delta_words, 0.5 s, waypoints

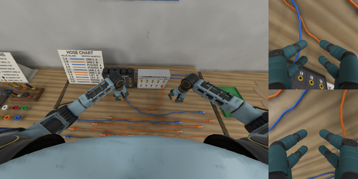R 305 618 287, 1 100 1, -84 0 54, 22, tips 19 -19 131, 19 19 131, -19 19 131, -19 -20 131. L -98 619 299, 0 100 0, -87 0 -50, 23, tips 19 19 131, 19 -19 131, -19 -19 131, -19 19 131. Base. Head 0 60. Camera 1575, 0 86 51, 100 0 0

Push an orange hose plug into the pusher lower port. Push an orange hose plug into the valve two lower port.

R right 103 down 12 near 57 cw 25 open 1t500500500i500500500m500500500r500500500 L left 20 down 12 near 53 ccw 25 open 1t500500500i500500500m500500500r500500500 B500500500
